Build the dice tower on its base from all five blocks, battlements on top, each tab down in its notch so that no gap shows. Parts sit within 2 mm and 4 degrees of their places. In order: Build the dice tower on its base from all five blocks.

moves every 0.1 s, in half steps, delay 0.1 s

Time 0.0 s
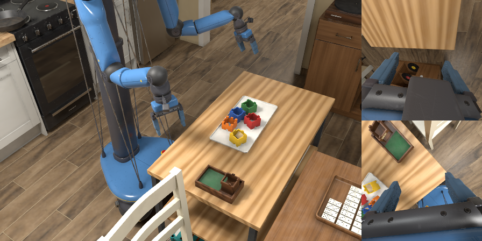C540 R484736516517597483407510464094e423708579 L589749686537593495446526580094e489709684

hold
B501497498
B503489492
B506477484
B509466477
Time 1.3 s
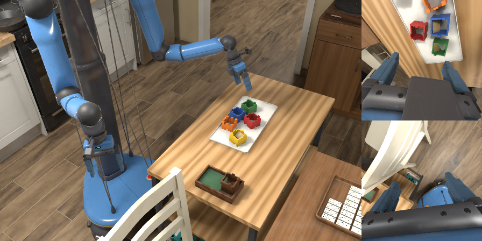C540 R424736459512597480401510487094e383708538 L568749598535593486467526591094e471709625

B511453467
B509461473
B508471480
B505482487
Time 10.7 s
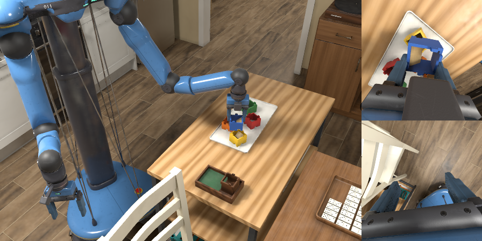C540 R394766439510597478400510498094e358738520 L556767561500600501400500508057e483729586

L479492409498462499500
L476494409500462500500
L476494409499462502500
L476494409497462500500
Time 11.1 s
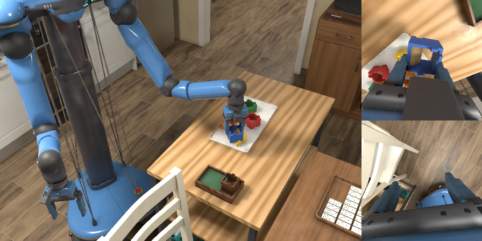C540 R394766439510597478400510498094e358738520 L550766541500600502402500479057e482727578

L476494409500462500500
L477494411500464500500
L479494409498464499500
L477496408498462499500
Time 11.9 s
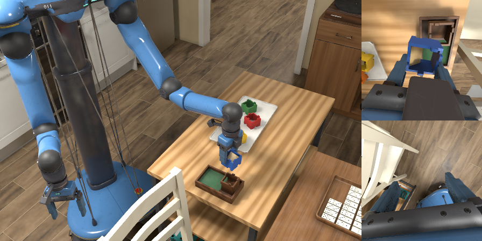C540 R394766439510597478400510498094e358738520 L539765498499600501432500427057e484714554

L485514445498476499500
L491522467498484499500
L496516485
hold
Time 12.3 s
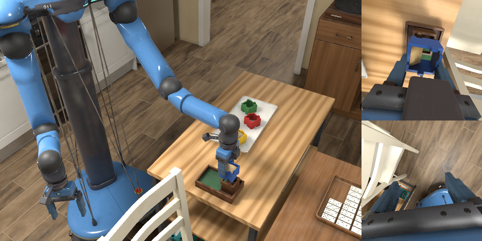C540 R393766439510597478400510498094e358738520 L537768490499600501442500418057e484710549

hold
L500500503
hold
hold
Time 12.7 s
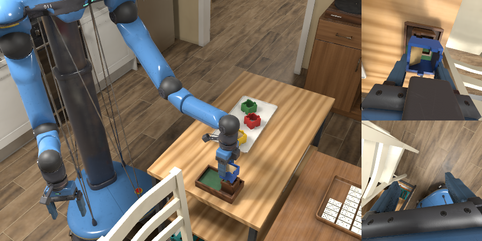C540 R394766439510597478400510498094e358738520 L537768490499600501442500419057e484710549

L502504501
L504508501499498502500
L504510501
L504510501
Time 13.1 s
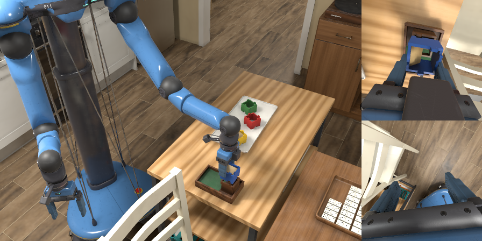C540 R394766439510597478400510498094e358738520 L538770490499600500443499418057e485709549

L504510501
L502508501
L500506500
L500506500
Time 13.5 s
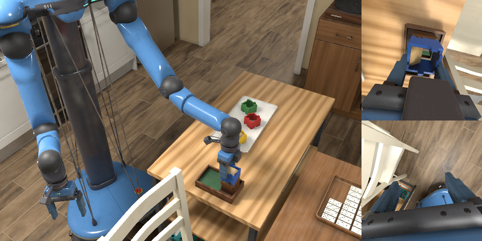C540 R394766439510597478400510498094e358738520 L538772490499600500443499418057e486709549

L500506500
L500506500
L499506502
L499506502
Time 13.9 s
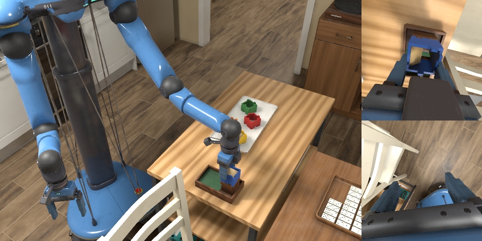C540 R394766439510597478400510498094e358738520 L538774490499600500443499418057e486709549

hold
hold
hold
R500500500 L500502500502500501520
hold
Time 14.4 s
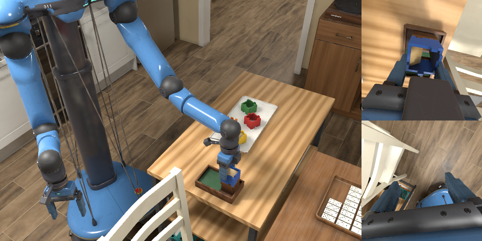C540 R393766439510597478400510498094e358738520 L538774490499600500443499418057e485709549

hold
hold
hold
hold
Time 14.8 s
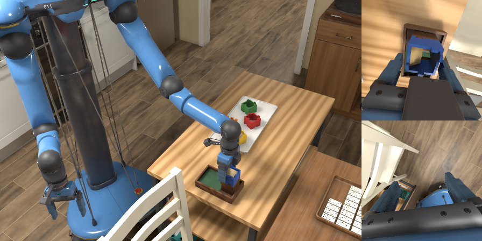C540 R394766439510597478400510498094e358738520 L538775490499600501443500418077e486708548

hold
hold
hold
R495500507491500496500 L500470500
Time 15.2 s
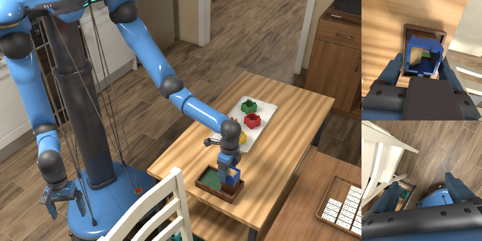C540 R393766439510597478400510498094e358738520 L538774490499600501443500418077e486708548

R489498512479500492500 L500440503498498499500
R485496518471502489500 L502428511496490495500
R482494522468502487500 L504432522494480491500
R483496520469500488500 L507444535493474485500
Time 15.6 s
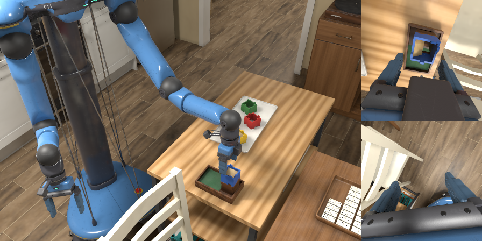C540 R391766442516591463401515497094e353740530 L539762491502600498447500415077e485711550

R487496518472500488500 L511462550493470483500
R490496515476500488500 L515484559493468483500
R492496511481500492500 L515502562494468484500
L514514564495470482500
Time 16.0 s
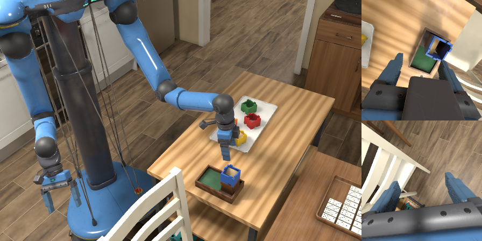C540 R388765446523580444403523493094e345741549 L542755503517598494470499404077e478722561

R497500500 L514520564497470480500
L513524561497470480500
R500502500500502500500 L514526559499470480500
L513528561501470481500
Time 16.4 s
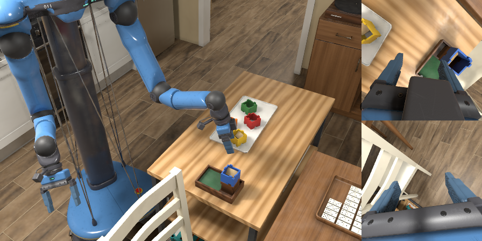C540 R388765446524579443403524493094e345741550 L545760516531595496490500400077e473728568

L512528562501470481500
L512526562501470481500
L512526562502470480500
L512526562504470481500
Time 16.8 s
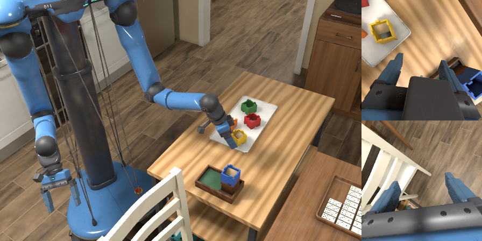C540 R388765446523579443403524493094e345741550 L548766529544590506514500401077e465734576

L512526562505470482500
L511526561507470480500
L509526563508470481500
L509524560509472484500
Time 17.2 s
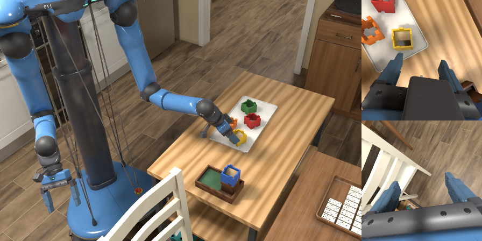C540 R388765446523579443403524493094e345741550 L550772543554582521536500407077e460737582

L507524556508474486500
L505520548506476487500
L505514538505482489500
L502508521505490493500
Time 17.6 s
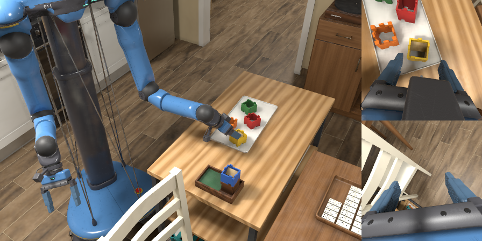C540 R388765446523579443403524493094e345741550 L552777555556574536554500416077e458738585

hold
L500498500
hold
hold
hold
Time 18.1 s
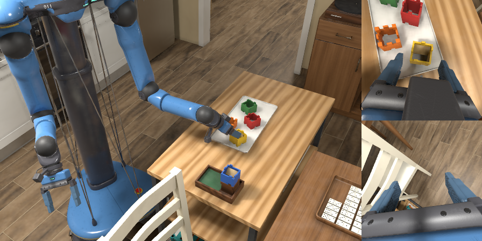C540 R388765446523579443403524493094e345741550 L552777557557573539556500417077e458738585

L516516512
L535530523
L542538524
L537542524
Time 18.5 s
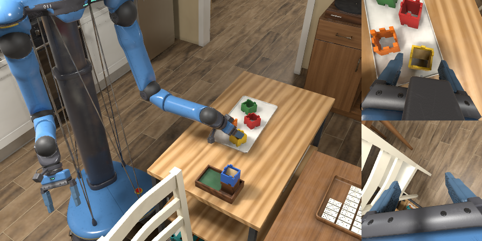C540 R388765446523579443403524493094e345741550 L557782560556573539556501417077e459737585

L528540520
L516530512
L507516505
hold
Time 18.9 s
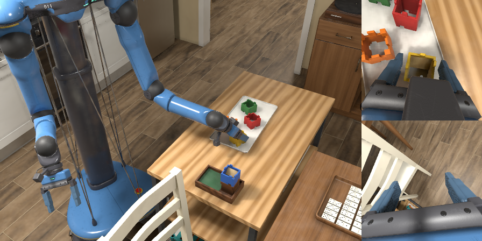C540 R388765446523579443403524493094e345741550 L563790563556573539556501417077e463736584

L500498500
hold
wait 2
L500500500499500502460
L500500500499500502460
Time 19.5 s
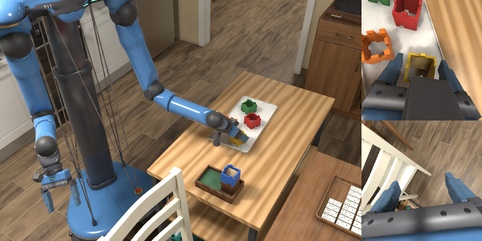C540 R388765446523579443403524493094e345741550 L563790563557573538556500417077e463736584

L500498500500500500460
hold
hold
L500500500500500500460
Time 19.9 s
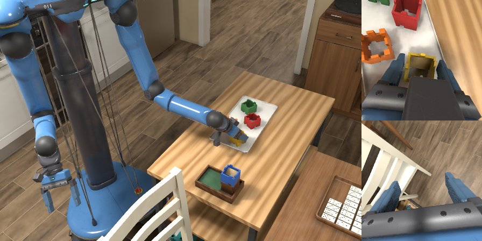C540 R388765446523579443403524493094e345741550 L563790563556573538556500417057e464736584

L500500500500500500490
L500500500500500500490
L500500500500500500490
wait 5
L501482498500506500500
L500464493500514500500
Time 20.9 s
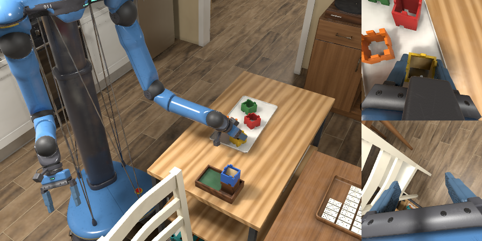C540 R388765446523579443403524493094e345741550 L563789563556573538555500417057e464736584

L499458487500524500500
L499462480501532498500
L498466474501534498500
L498470472500536500500
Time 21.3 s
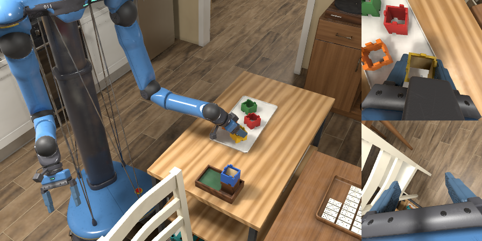C540 R388765446523579443403524493094e345741550 L563781560563573526537500407057e459738587

L498472469498536499500
L497472466498536499500
L495474465500536500500
L494476464500536500500
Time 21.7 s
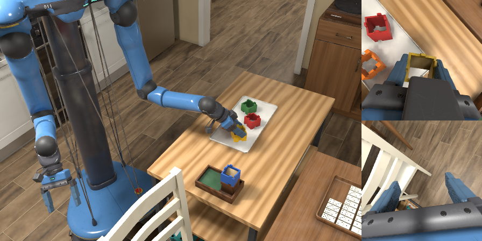C540 R388765446523579443403524493094e345741550 L562774552568573507510500401057e455739590

L492476463500536500500
L493476461500536500500
L495478462500536500500
L492480463500536500500
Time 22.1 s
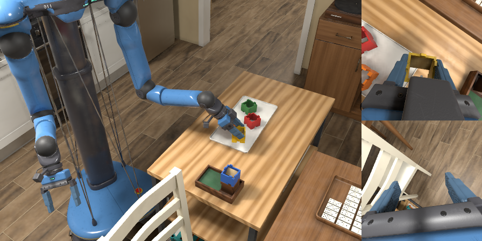C540 R388765446523579443403524493094e345741550 L561769544567573488482500402057e454739591

L492478463500536500500
L490480461499538502500
L490480461499538502500
L490480461500536500500
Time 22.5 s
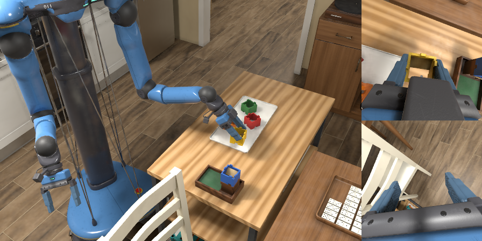C540 R388765446523579443403524493094e345741550 L559765535560573469455500411057e455739591

L490480461500536500500
L489482460500536500500
L489482460500536500500
L488482462500536500500
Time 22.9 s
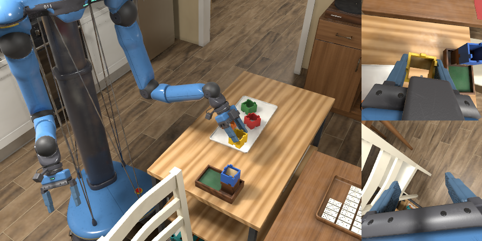C540 R388765446523579443403524493094e345741550 L556761526550573454432500427057e458738590

L488482462500536500500
L488484462499536502500
L489484460499536502500
L488484462500536500500
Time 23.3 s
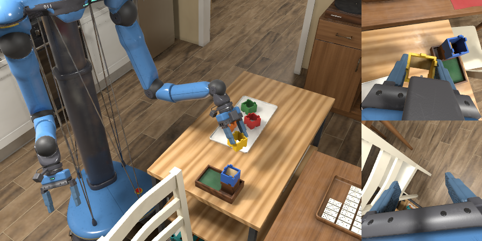C540 R388765446523579443403524493094e345741550 L553757518535573442414500448057e464737587

L488486462500536500500
L488486462500536500500
L486486461500536500500
L485488462500536500500
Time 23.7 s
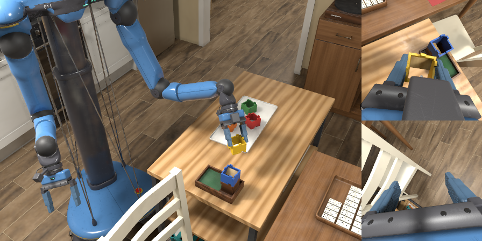C540 R388765446523579443403524493094e345741550 L550754508515573434403500478057e473732582

L485490462500536500500
L485492462500536500500
L487494464500536500500
L487496464500536500500
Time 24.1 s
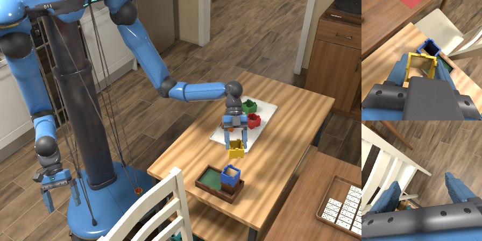C540 R388765446523579443403524493094e345741550 L547752500499573432400500502057e479729578

L485498462500536500500
L487498464500536500500
L487500464500536500500
L485502465502536501500
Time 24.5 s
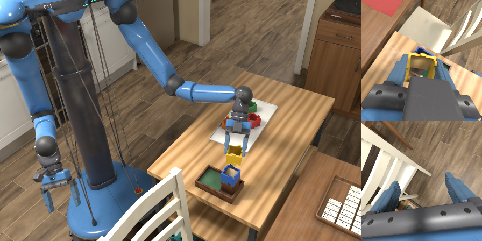C540 R388765446523579443403524493094e345741550 L544752491477573436406500534057e490719570

L488504469500534500500
L490508473500530500500
L492514480500522500500
L495518489500514500500
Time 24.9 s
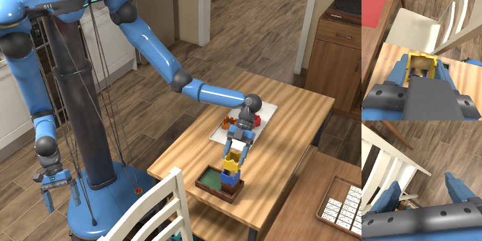C540 R388765446523579443403524493094e345741550 L542754485463573442415499553057e495712564

L498512496
R499498502 L500502500501502498500
hold
hold
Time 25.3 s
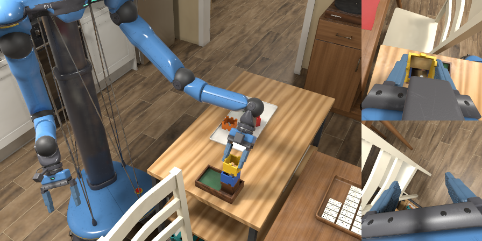C540 R388765446523579443403524493094e345741550 L541756484461573444418500557057e498708561

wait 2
L494504498
L488510496
L489510495
L492508497
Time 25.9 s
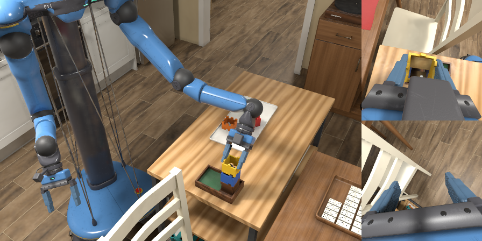C540 R388765446523579443403524493094e345741550 L540757484461573444418500557057e497709561

L496508499
L497510500
L497512500500500500500
L497516500
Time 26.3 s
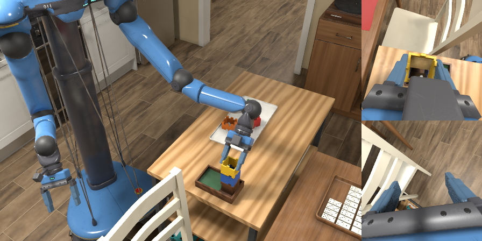C540 R388765446523579443403524493094e345740550 L539758483461573444418500557057e496709561

L498518499
L498522499
hold
hold
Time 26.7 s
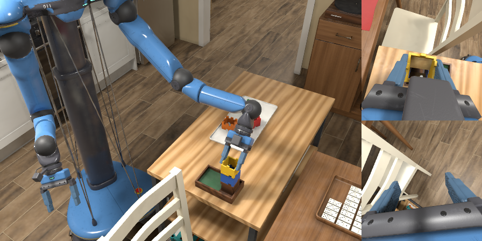C540 R387765446523579443403524493094e345740550 L539758483461573444418500557057e497708561

hold
L497508500
L499498502
L500494503
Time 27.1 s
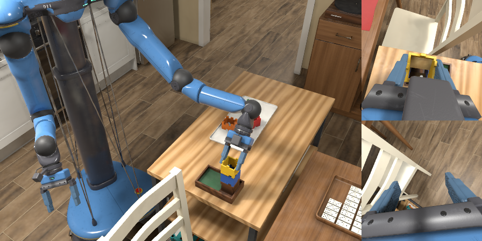C540 R388765446523579443403524493094e345741550 L539758483462573444418500557057e496710561

L504492505
hold
hold
hold
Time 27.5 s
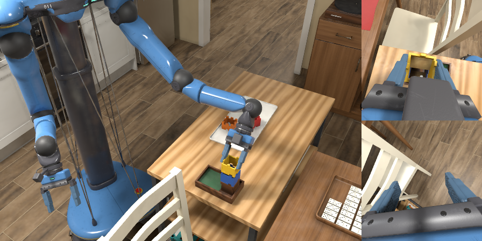C540 R388765446523579443403524493094e345741550 L540757484461573444418500557057e496710561

L500500500
hold
R500500500 L499502502500502500500
L499504502
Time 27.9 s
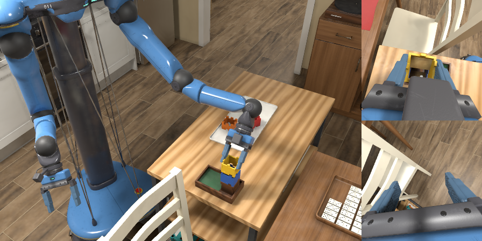C540 R388765446523579443403524493094e345741550 L540757484461573444418500557057e496709562

L500506500
L500508500
L500506500
L500506500
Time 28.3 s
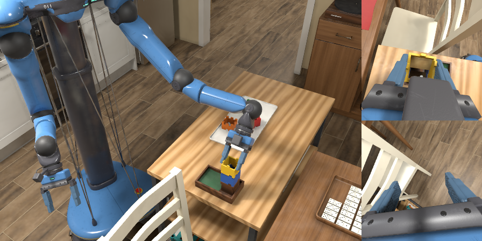C540 R388765446523579443403524493094e345741550 L540758484461573444418500558057e496709561

L500506500
L499506502
hold
hold
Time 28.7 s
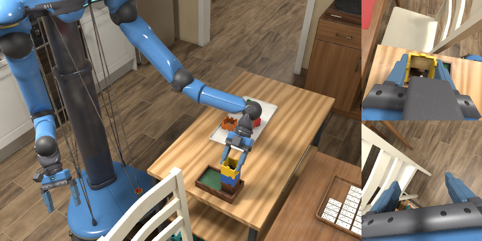C540 R388765446523579443403524493094e345741550 L540760484461573444418500557057e496709561

hold
hold
L500502500500500500520
hold
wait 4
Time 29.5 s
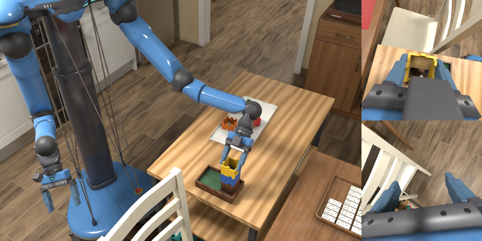C540 R388765446523579443403524493094e345741550 L540760484461573444418500557074e497709561

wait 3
L500498500
hold
L499498502
hold
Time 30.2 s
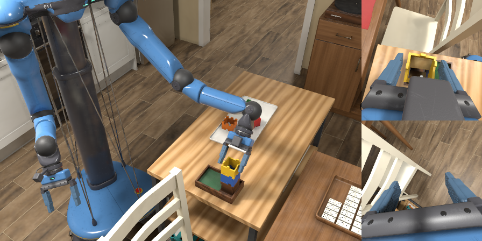C540 R388765446523579443403524493094e345741550 L540760484461573444418500557077e496709561

hold
hold
L517504524503494500500
L535508554504486498500
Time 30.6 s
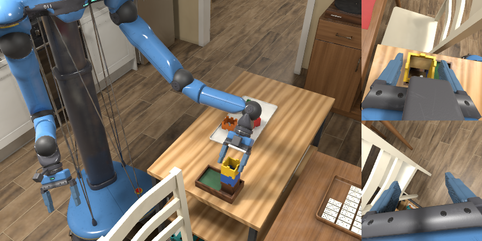C540 R388765446523579443403524493094e345741550 L540760485461573444418500557077e496709562

L547512575505480496500
L556512586507476497500
L560512592507474497500
L557514592507474497500
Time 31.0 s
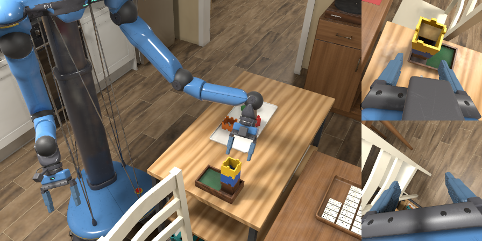C540 R388765446523579443403524493094e345741550 L551762502472577442410500543077e496714570

L559516590507476497500
L560516592508476496500
L556514594510476497500
L552514596508474499500
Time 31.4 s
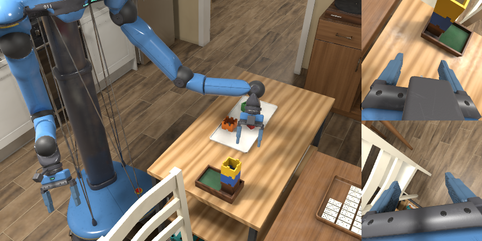C540 R388765446523579443403524493094e345741550 L565766523485580442403500525077e497717580

L547514599508474499500
L541516602508476499500
L534514605508474499500
L527514607507474500500
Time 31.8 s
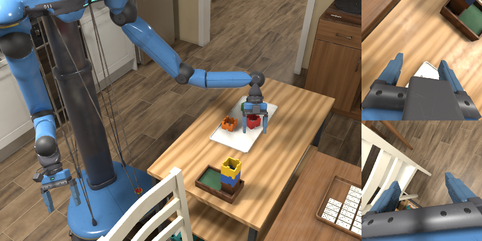C540 R388765446523579443403524493094e345741550 L575769545497584446400500505077e498719589

L518514606507476500500
L512514609509476501500
L504514608509474501500
L499514609509474501500
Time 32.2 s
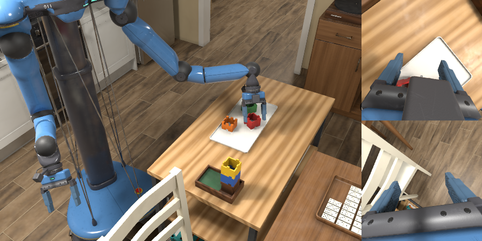C540 R388765446523579443403524493094e345741550 L579772569507587451401499486077e495721598

L497514608509476501500
L496514610509476501500
L496512610508474503500
L497512608508474503500
